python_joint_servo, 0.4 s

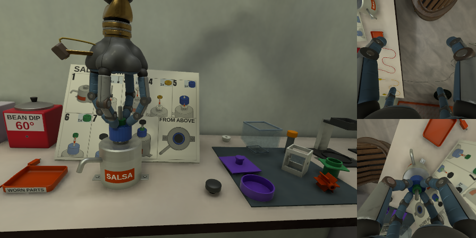R joints 6 93 -113 101 88 -67 132, 547 128 932, 1 -1 -100, 79 -61 1, 35, tips 0 -27 179, 27 0 179, 0 28 179, -27 0 179. L joints -69 -64 101 145 82 -113 53, 338 480 1086, 8 -3 -100, -91 -40 -6, 195, tips 0 110 179, 110 0 179, 0 -110 179, -110 0 179. Torso joints 395. Base. Camera 103 217 1062, 83 -48 -28, -48 -87 7
right.servo_j([0.112, 1.628, -1.976, 1.766, 1.539, -1.167, 2.312])
right.gripper.move(0.035)
right.move_thumb(0.000, -0.027, 0.179)
right.move_index(0.027, 0.000, 0.179)
right.move_middle(0.000, 0.028, 0.179)
right.move_ring(-0.027, 0.000, 0.179)
left.servo_j([-1.202, -1.114, 1.769, 2.533, 1.436, -1.965, 0.923])
left.gripper.move(0.195)
left.move_thumb(0.000, 0.110, 0.179)
left.move_index(0.110, 0.000, 0.179)
left.move_middle(0.000, -0.110, 0.179)
left.move_ring(-0.110, 0.000, 0.179)
torso.move(0.395)
base.move(0.000, 0.000, 0.000)

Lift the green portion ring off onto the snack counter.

right.servo_j([0.113, 1.627, -1.976, 1.765, 1.541, -1.168, 2.301])
right.gripper.move(0.029)
right.move_thumb(0.000, -0.022, 0.179)
right.move_index(0.023, 0.000, 0.179)
right.move_middle(0.000, 0.023, 0.179)
right.move_ring(-0.022, 0.000, 0.179)
left.servo_j([-1.202, -1.114, 1.770, 2.534, 1.437, -1.966, 0.924])
